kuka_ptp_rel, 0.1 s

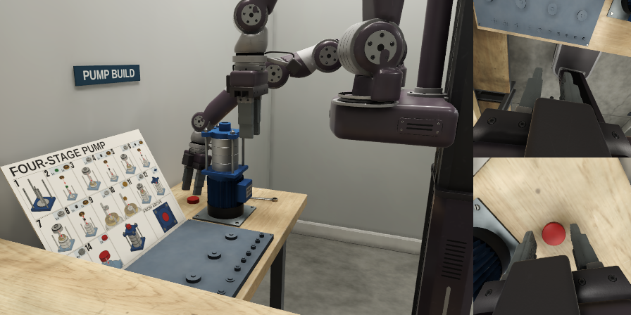R joints -17 94 1 37 17 40 -62, 598 15 767, 10 22 -97, 92 -40 0, 52. L joints 27 -7 34 126 1 28 -24, 274 295 1036, -1 -1 -100, 5 -100 1, 30. Torso joints 779. Base. Camera -24 996 1180, 41 -88 -26, -91 -42 0

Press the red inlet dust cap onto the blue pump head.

R: PTP_REL {A1 0.00, A2 3.45, A3 -1.73, A4 -3.20, A5 -0.45, A6 1.42, A7 0.61}
